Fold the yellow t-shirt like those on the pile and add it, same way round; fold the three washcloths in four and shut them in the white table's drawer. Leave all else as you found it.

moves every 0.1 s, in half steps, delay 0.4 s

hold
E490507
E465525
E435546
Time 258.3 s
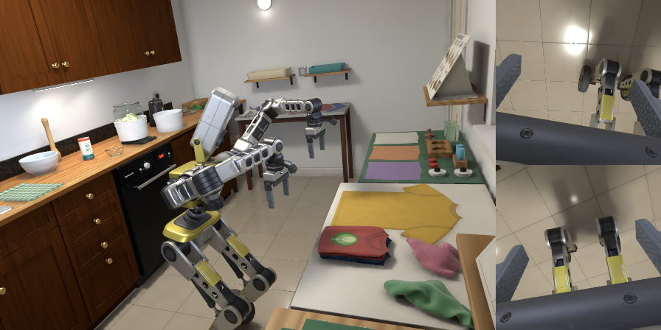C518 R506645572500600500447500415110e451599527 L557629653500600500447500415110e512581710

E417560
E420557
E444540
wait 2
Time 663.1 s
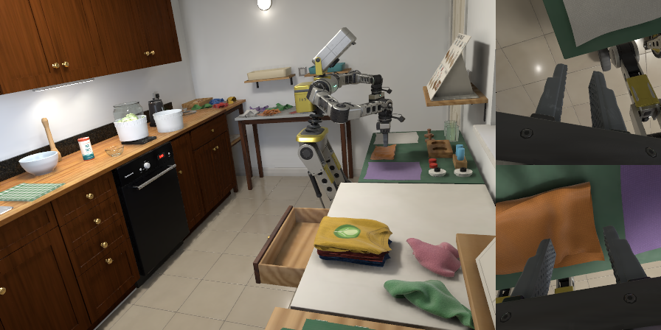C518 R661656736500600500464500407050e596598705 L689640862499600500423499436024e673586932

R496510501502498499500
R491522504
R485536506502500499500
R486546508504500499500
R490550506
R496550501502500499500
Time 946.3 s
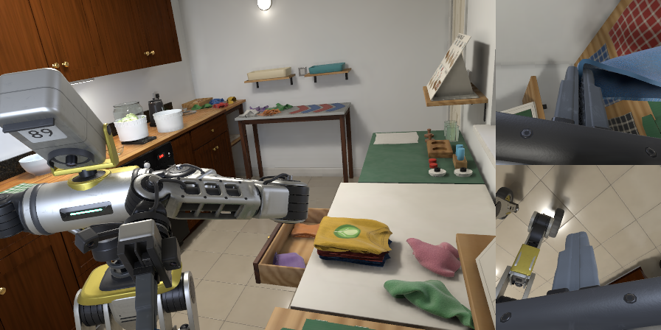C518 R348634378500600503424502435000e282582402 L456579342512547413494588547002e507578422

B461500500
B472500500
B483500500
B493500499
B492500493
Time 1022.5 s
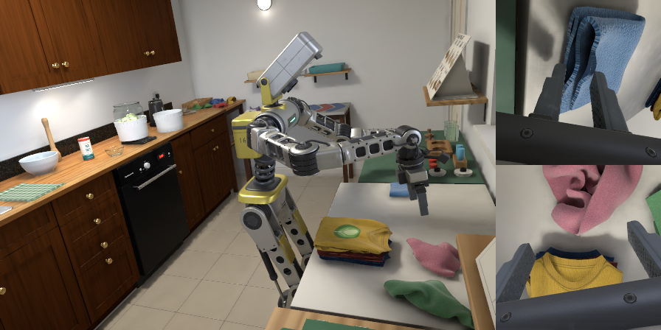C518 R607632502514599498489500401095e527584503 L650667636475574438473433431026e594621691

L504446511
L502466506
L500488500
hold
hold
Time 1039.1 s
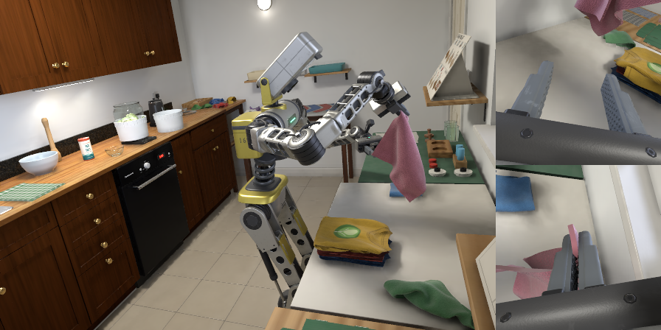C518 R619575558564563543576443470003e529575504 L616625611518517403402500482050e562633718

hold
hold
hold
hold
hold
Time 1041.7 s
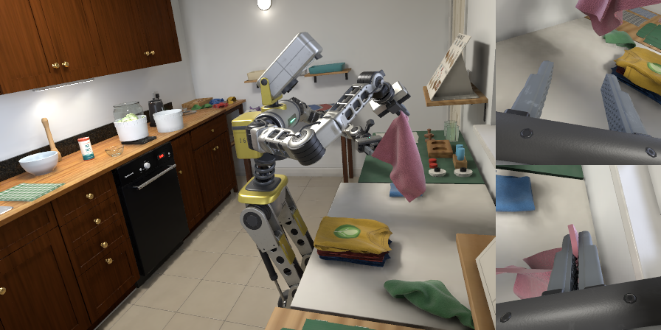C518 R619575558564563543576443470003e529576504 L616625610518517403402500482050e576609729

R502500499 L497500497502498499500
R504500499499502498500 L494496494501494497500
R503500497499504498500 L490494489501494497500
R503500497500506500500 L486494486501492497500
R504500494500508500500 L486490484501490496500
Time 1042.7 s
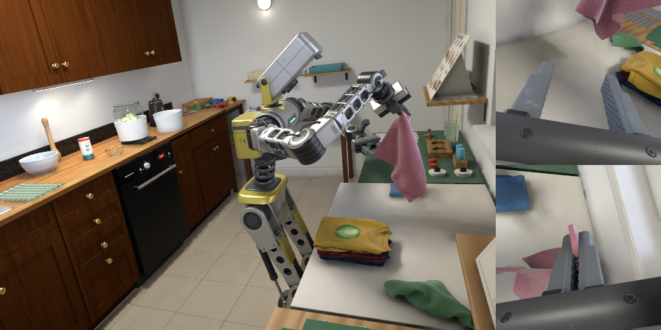C518 R621575557566563540575443466003e529575504 L612623607526517405403503474050e583598728

R507500495500512500500 L479488471502482495500e537502457
R508500493500512500500 L478486470504482494500
R507500491499514498500 L480486467504480492500
R506500494499514498500 L483484464502478493500
R506498494502512499500 L484484463502478493500
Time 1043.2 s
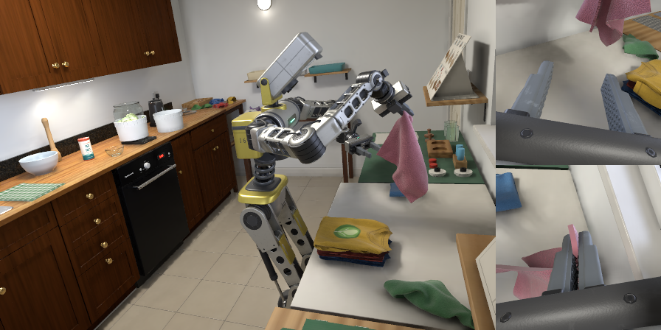C518 R622575556569563534572443460003e529574504 L608621602538517409408508463050e590595722

R506500494500510500500 L484484463504478492500e529536411
R506500494500510500500e501490502 L487484464504478492500e520540408
R505500496500508500500 L488486466502480493500
R505498496500506500500 L488486466502480493500
R505500496500506500500 L488486468502482493500
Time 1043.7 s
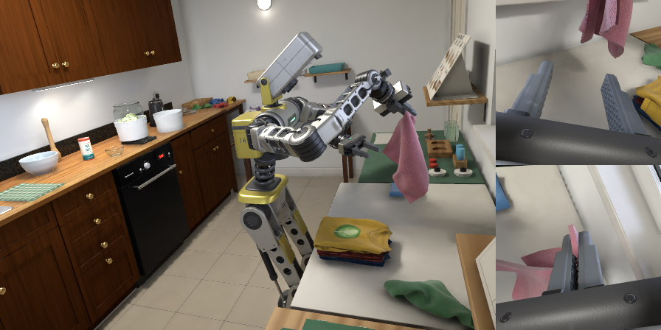C518 R624575554573563526566443451003e530573504 L602616591557516420418516445050e600600703

R502500495500508500500 L487488471502484495500e495522423
R501500497 L489488474502484495500e489524429
R504500499500504500500 L491488476502486495500
R503500497500506500500 L493492479502488495500
L493492481501490497500
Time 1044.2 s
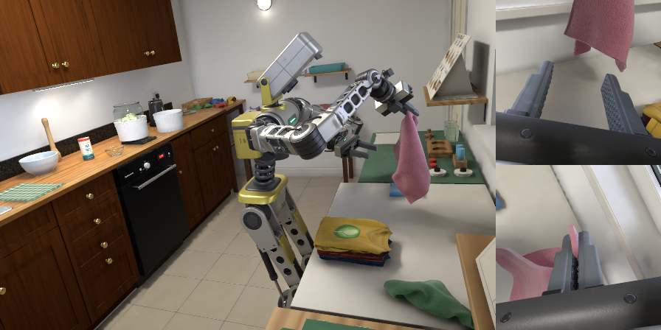C518 R626575552575563521563443447003e530572505 L598612582572514432431522432050e603609679

R500500500502504499500 L494494483501490497500e486516462
R502500499502504499500 L495494485501492497500e482522468
L495494487501492497500e482520473
R502498499499502498500 L495496491e487512481
L497498497499498498500
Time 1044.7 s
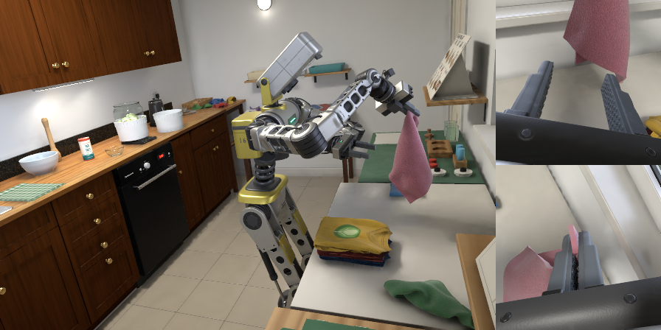C518 R626575552575563517561443445003e531571505 L596609576580512441440526424050e601613663

hold
hold
hold
hold
hold
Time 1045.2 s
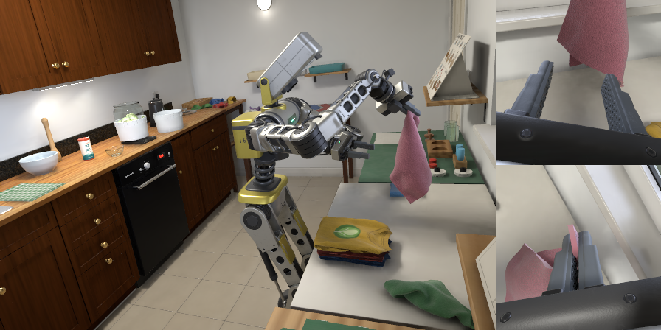C518 R626575552576563516559443444003e531571505 L595609574583511445444527422050e597617657

hold
hold
hold
hold
hold
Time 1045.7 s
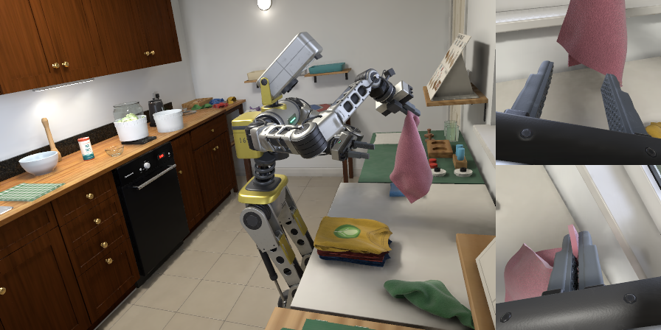C518 R626575552576563516559443444003e531571505 L595609574583511445444527422050e597617657

hold
hold
hold
hold
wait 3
R499500498500498500500 L501500504499504503500
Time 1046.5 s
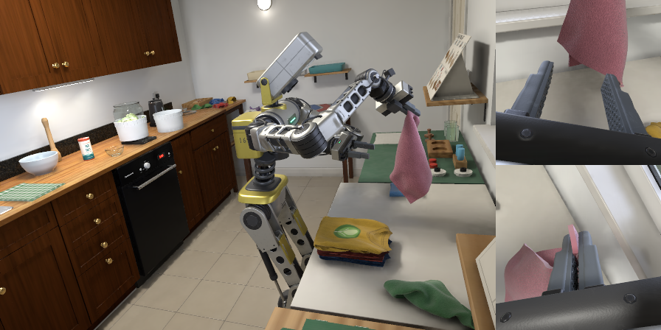C518 R626575552576563516559443444003e531571505 L595609574583511445444527422050e597617657

L503502509499506503500e499512526
R500500500500496500500 L506502511499508503500
R499500503500496500500 L504502511497508503500
R498500501500496500500 L504502511497508503500
R497500499500494500500 L506502511497508503500
R499500498500494500500 L506502511497510503500
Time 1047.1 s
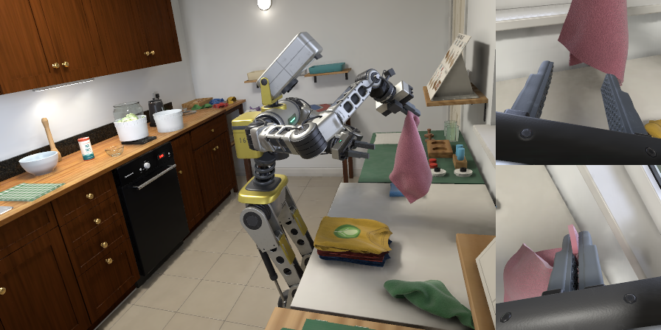C518 R626575552576563517560443445003e531571505 L595609575581512442442526423050e597618659

R500500500500494500500 L505502513497512503500
R500500500500494500500 L505502515497512503500
R500500500500494500500 L505502515498512505500
R498500501500492500500 L505502513498514505500
R498500501500492500500 L505502513496514506500
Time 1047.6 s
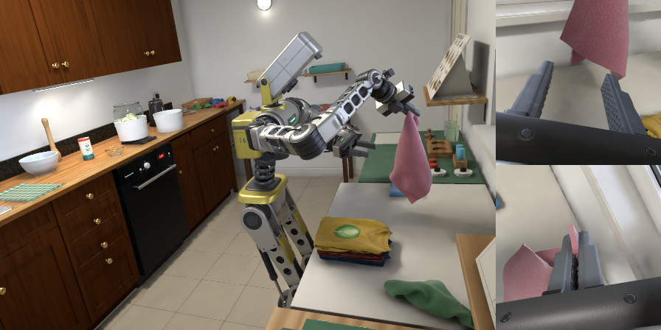C518 R626575552575563521563443448003e530572505 L596609578576512436435523427050e599618668

R500498500500492500500 L505504515496514506500
R498498501500490500500 L506504517496516506500
R498500501500488500500 L505502515496518506500e500472559
R498500501500488500500 L505502513494518506500e515440552
R497500499500488500500 L505504513494518506500e516428550
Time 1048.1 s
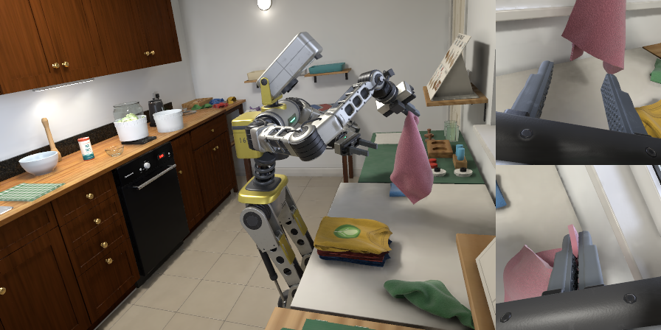C518 R626575552573563526567443453003e530573504 L598610582566514426425516436050e600615681

R497500499500488500500 L505504513494520506500e500450553
R498500501500488500500 L503502509495520508500
R498500501500488500500 L505502507495520508500
R498500501500486500500 L508502504494520506500
R498502501500484500500 L511502502496520506500e489480534
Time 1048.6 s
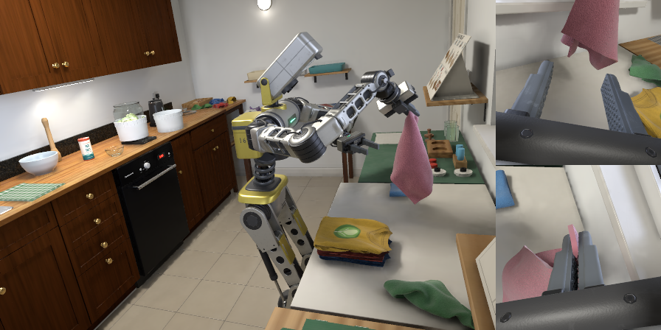C518 R625575552570563534572443460003e530574504 L600611586552513415415509449050e602603696

R498500501498486501500 L515502501496520506500e492476526
R497500499498486501500 L519502500494520506492e494478519
R498500501500484500500 L520502497495520508500e495486517
R498500501500484500500 L522502496495520508500e495494510
R498500501500486500500 L524500496494520506500e493510509
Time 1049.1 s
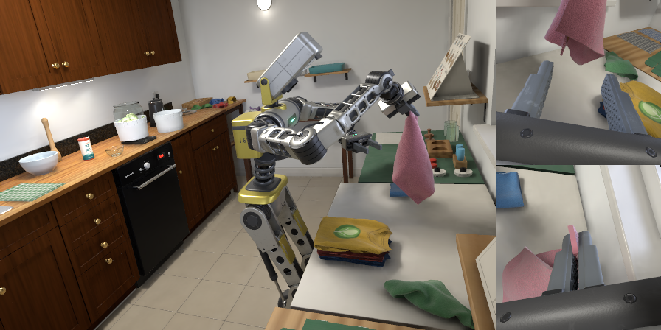C518 R625575552565563543576443469003e530575504 L602611587534512407406501466050e599598708

R496500501500486500500 L522502496494520506500e489530504
R498500501500486500500 L521504494496520508500
R498500501500486500500 L519504493496518508500
R497500499500486500500 L518502491496518506500
R497500499498486501500 L516502492496516506497
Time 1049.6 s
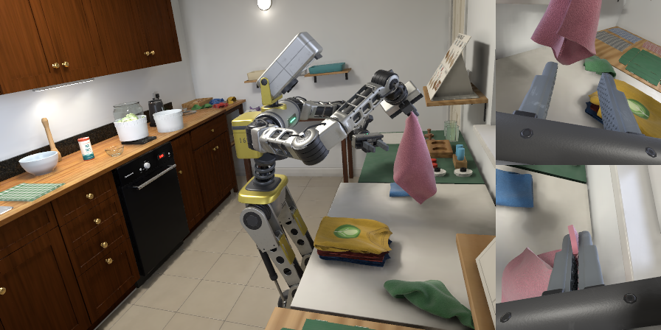C518 R624575552559563551579443479003e532576505 L608612586515508401402493484042e597595712

R498500501498488501500 L514502493495514504500
R498500501500488500500 L512502491495512504500
R498500501500488500500 L510500488496512506500
R498500501500488500500 L510500486496512506500e500526470
R498500501500490500500 L510502486497512503500
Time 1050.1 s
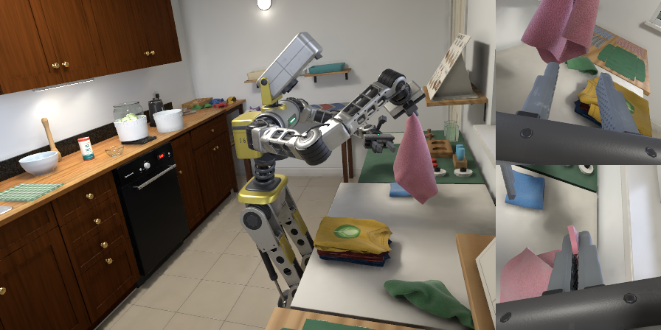C518 R623575552552563558581443490003e534577506 L613613584498505400401486501039e594608709

R497500499500490500500 L508502487497510503500
R497500499500490500500 L506500487497510503500
R498500501498490501500 L506502487497508503500e501516474
R500500500498492501500 L506502487497508503500e501518472
R500500500500492500500 L506502487497508503500e501514474
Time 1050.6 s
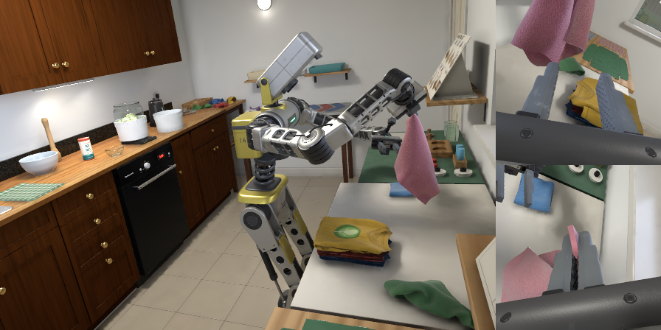C518 R623575552546563563582443498003e536577508 L615613581486501401402482513039e594615702

R498500501500492500500 L504500488499508503500e502510476
R498500501500494500500 L504500488499506503500e503506478
R498500501500494500500 L505502490499506503500
R498500501500494500500 L505502490499506503500
R500500500498494501500 L505500490499506503500
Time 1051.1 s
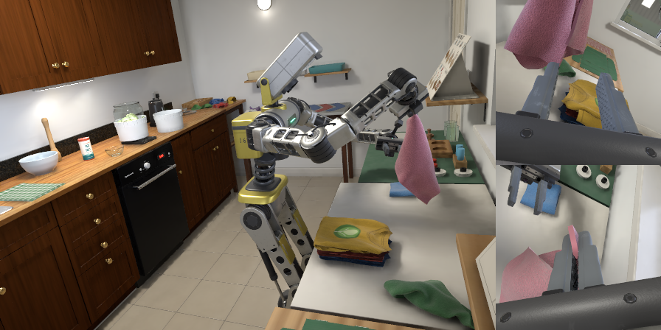C518 R623575552540563567582443504003e538577509 L617613577478498402405480522039e594619695

R500500500498494501500 L503500490
L502500495498502501500
hold
hold
hold
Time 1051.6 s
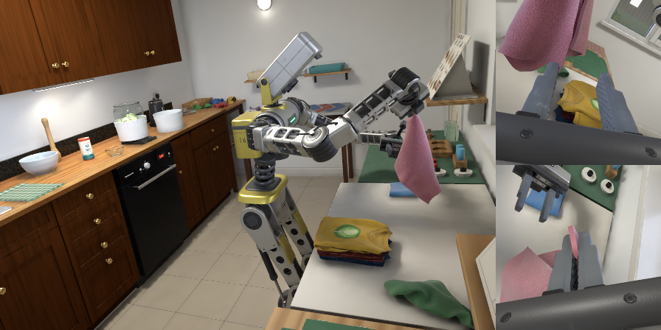C518 R622575552537563568582443509003e540577510 L618614575473496404407478528039e595620689

hold
hold
hold
hold
hold
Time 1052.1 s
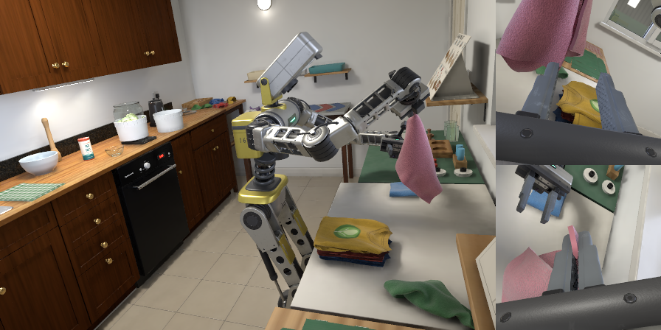C518 R622575552536563569582443510003e540576510 L618614574472495404407478528039e595621688

hold
hold
hold
hold
hold
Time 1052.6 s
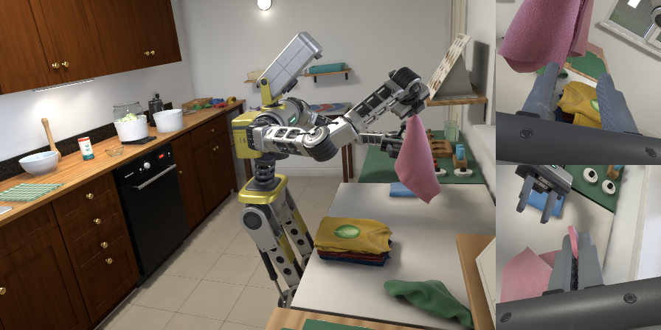C518 R622575552536563569582443510003e540576510 L618614574472495404407478528039e595621688

L502500499499502498500
L502500499499504498500
L502500499499506498500e499508485
L502500499499506496500e496510484
L501500497499506496500
L503500497499506496500
L503500497499506496500
L503498497498506494500
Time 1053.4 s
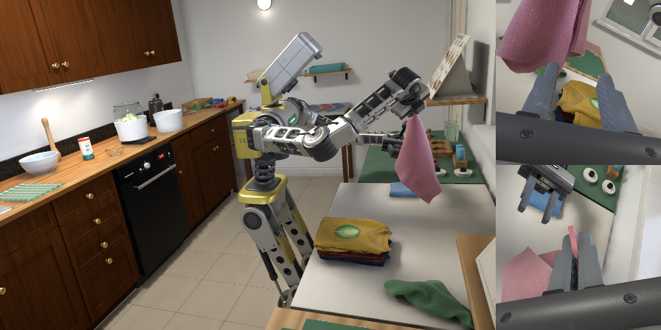C518 R622575552536563568582443510003e540576510 L619614574469495405407479531039e595621686

L501498497496508495500
L501500497496510495500
L501500496498510494500
L502498493497510492500
L502500493497510492500
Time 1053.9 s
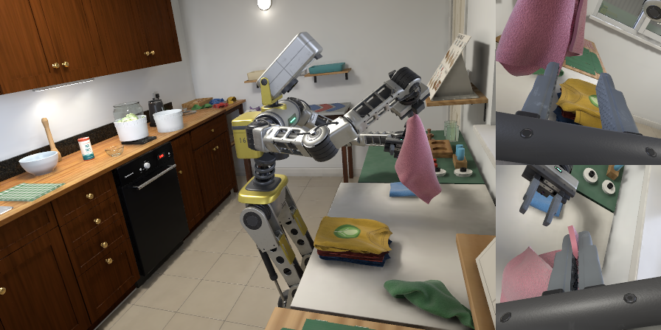C518 R622575552536563569582443510003e540576510 L619614573463495407409484537039e596621682

L502500493497512492500
L499500492497512492500
L498500490495512493500
L497500491495514491500
L496498489497514491500
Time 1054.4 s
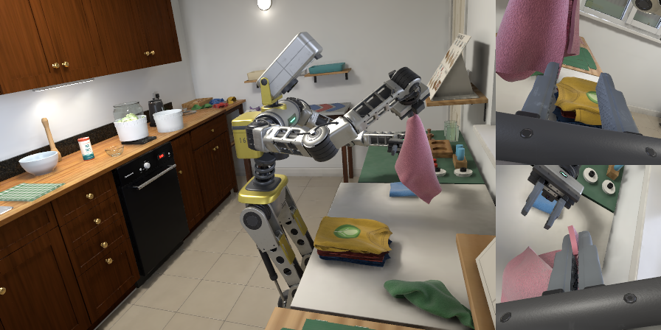C518 R622575552536563568582443510003e540576510 L620614572455495411412490545039e598620676

L496498489497514491500
L498500488497514491500
L497500486497512492500
L495500487495512493500
L495500487495512493500
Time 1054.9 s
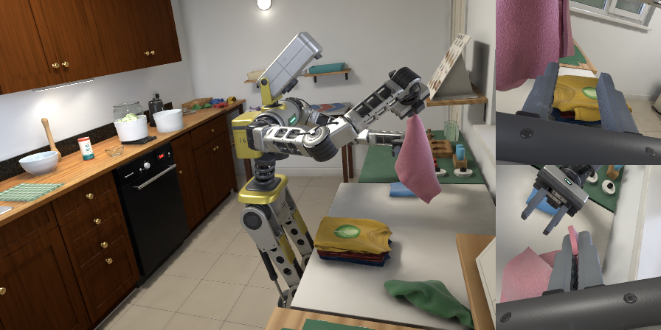C518 R622575552536563568582443510003e540576510 L619613570443495418418499557039e599616666

L493498488497512492500
L488498485
L485498482499502498500
L482500481
L481500482
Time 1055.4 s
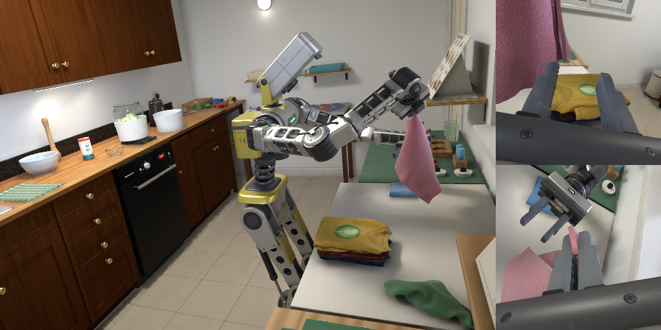C518 R622575552536563568582443510003e540576510 L618613566433497426426507567039e600610654

L482500485
L486500486
L487500488
L487500488
L488500491
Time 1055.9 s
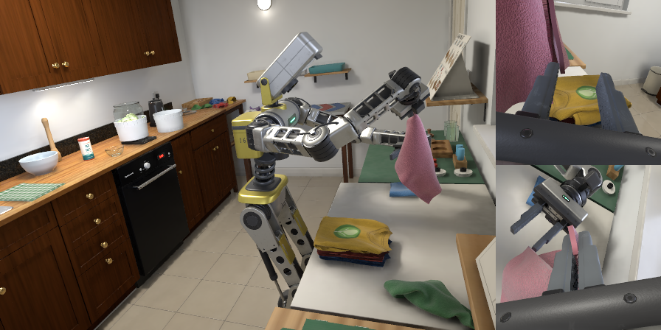C518 R622575552536563569582443510003e540576510 L613613561431497428428509569039e599609650

L488500491
L491500493
L491500493
hold
hold
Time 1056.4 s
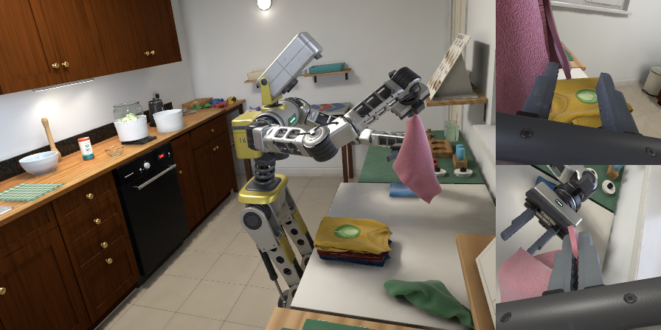C518 R622575552536563569582443510003e540576510 L609613558431497428428509569039e598611650

hold
hold
hold
hold
hold
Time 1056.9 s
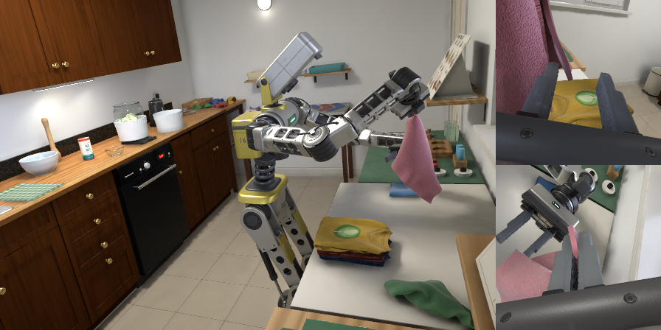C518 R622575552536563569582443510003e540576510 L608613557431497428428509569039e598612650

L497500497
L494498496
L492498495
L489500493e501500504
L488500491e501500504
L491498493
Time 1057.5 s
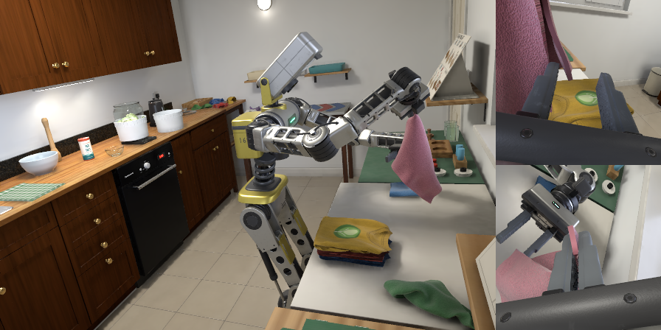C518 R622575552536563569582443510003e540576510 L608613557431497428428509568039e597612650

L492500495
L492500496
L495500498
hold
hold
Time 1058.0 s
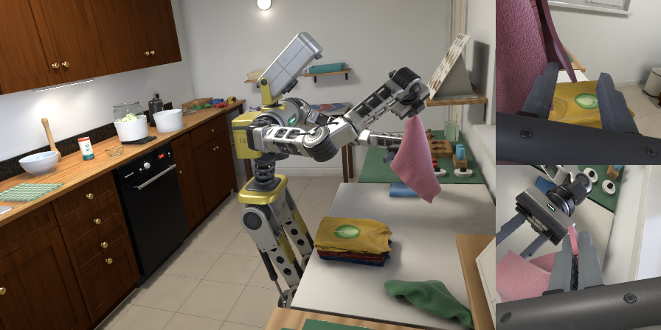C518 R622575552536563569582443510003e540577511 L605613555431497428428509568039e598612651

hold
hold
hold
hold
hold
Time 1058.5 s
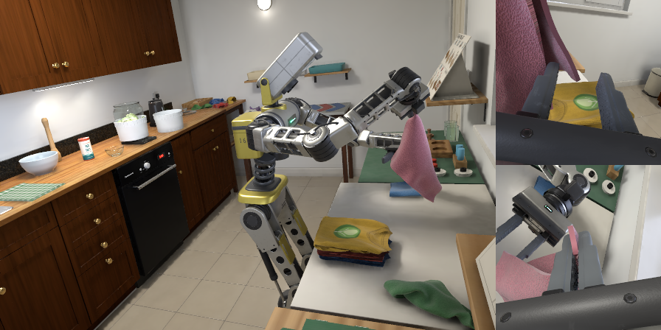C518 R622575552536563569582443510003e540576511 L604613554431497428428509568039e597613651

hold
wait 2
L504500499
L508500497
L512498493
L514498493
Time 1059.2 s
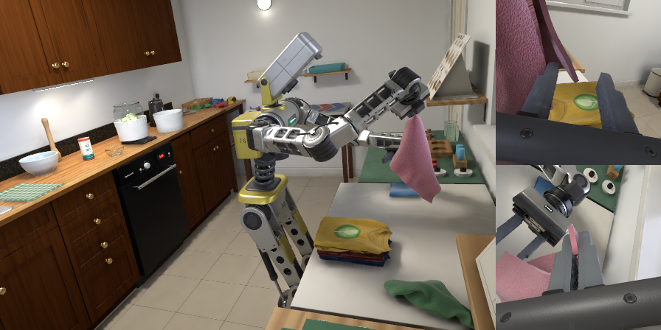C518 R622575552536563569582443510003e540576511 L604613554431497428428509568039e597613651

L514498493
L515498495
L513498495
L509498497
hold
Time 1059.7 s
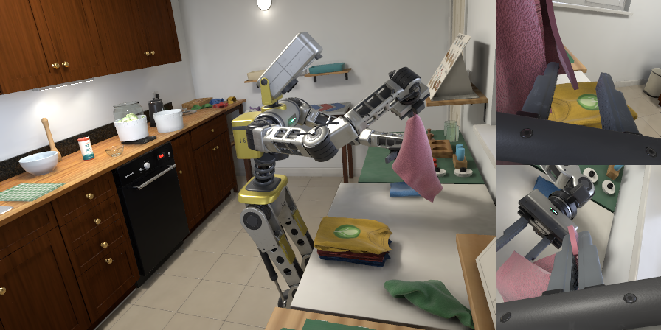C518 R622575552536563569582443510003e540576511 L607612553431497428428509568039e597610647

L502500499
hold
hold
hold
hold
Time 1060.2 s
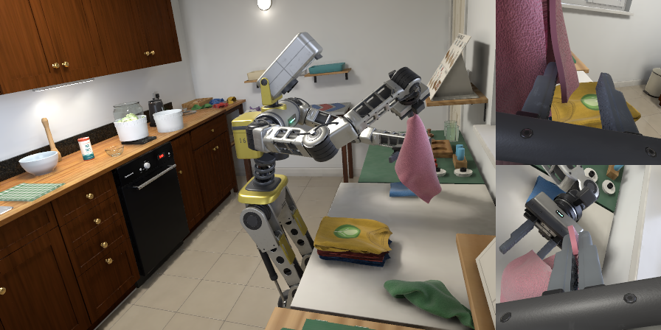C518 R622575552536563569582443510003e540576511 L610612552431497428428509568039e597607643

hold
hold
hold
hold
hold
hold
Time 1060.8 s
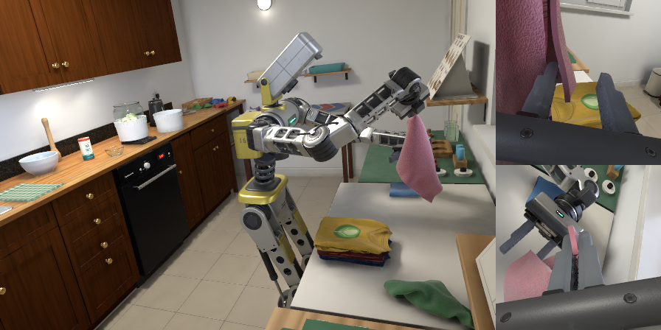C518 R622575552536563569582443510003e540576511 L610612552431497428428509568039e597606643

hold
hold
hold
L500500500500500500488
hold
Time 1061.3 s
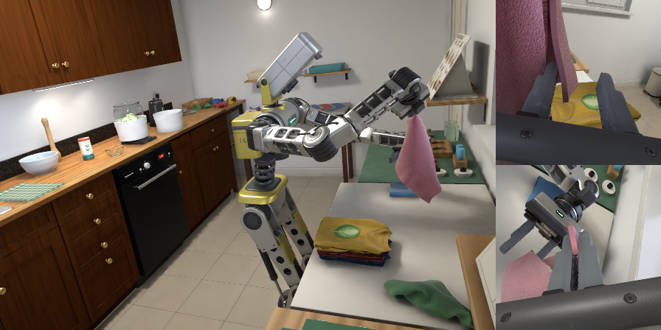C518 R622575552536563569582443510003e540576511 L610612552431497428428509568039e597606643

L501500497
hold
L500500500500500500487
L500500500
L502500499
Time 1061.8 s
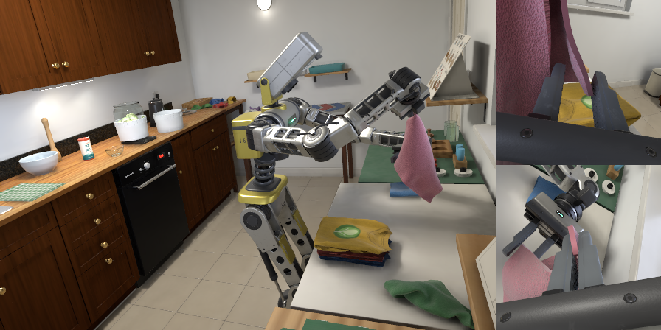C518 R622575552536563569582443510003e540576511 L610612552431497428428509568027e597606643

hold
hold
L500500500500500500493
L500500500500500500493
L500500500500500500495
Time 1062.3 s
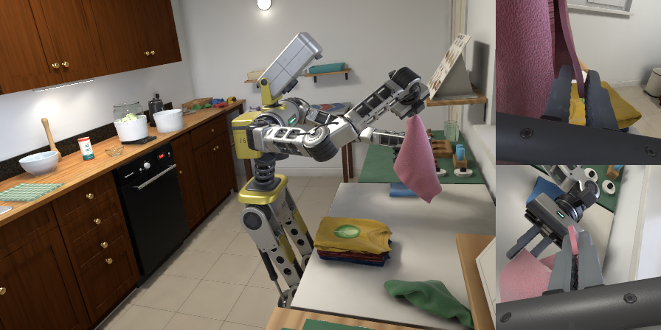C518 R622575552536563569582443510003e540576511 L610612552431497428428509568014e597606642

hold
hold
hold
hold
hold
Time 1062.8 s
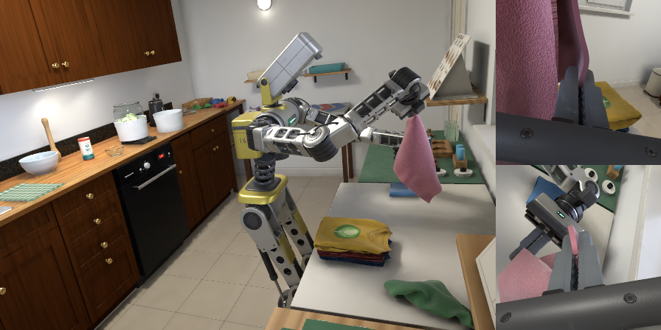C518 R622575552536563569582443510003e540576511 L610612552431497428428509568002e597606642

hold
hold
hold
hold
R499502498500500500500 L501500504501498497500
R496502495502502499500 L502500506505496496500
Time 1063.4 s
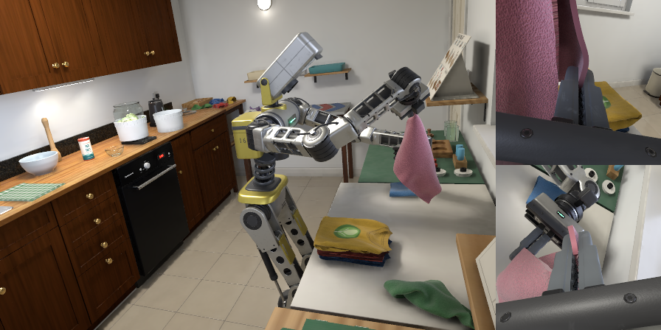C518 R622575552536563569582443510003e540577511 L610612552431497428428509568002e597606642

R496502495502504499500 L503500509505494496500
R496502495 L502500510505494496500
R498504494501502502500 L502500510507494495500
R497504497501504502500 L503498509507492495500
R497504497e488498491 L503498509506492494500e505508519
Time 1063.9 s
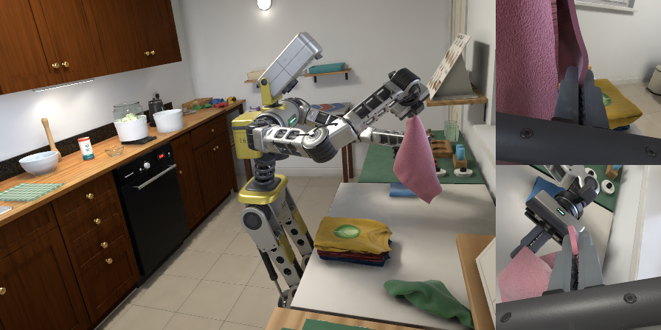C518 R622575551537563569582443508003e539577510 L610612552433500426426509567002e597607645

R496504495502504499500 L504500511506492494500e510502533
R496504495 L505498513506492494500e514498539
R497506497502504499500 L505498513506492494500e510500539
R497502497502504499500 L505496513506490494500
R496506495503506501500 L504496516508490493500
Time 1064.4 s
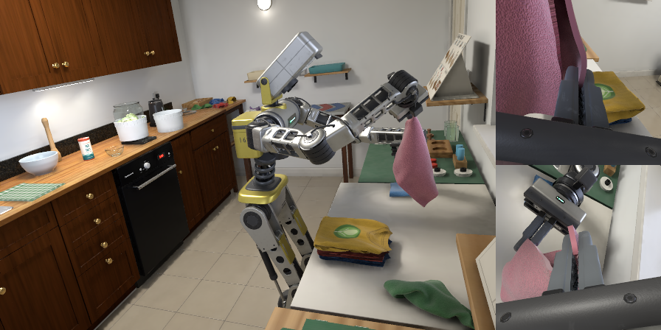C518 R621576550539562568582443505003e537578508 L611612555438508422423509563002e599610653

R497506497503506501500 L505496515510490492500
R497506497503506501500 L506496517510490492500
R495506498502506499500 L507496519510488492500
R495508498502506499500 L507494519509486490500
R496508499503506501500 L507492519511486490500
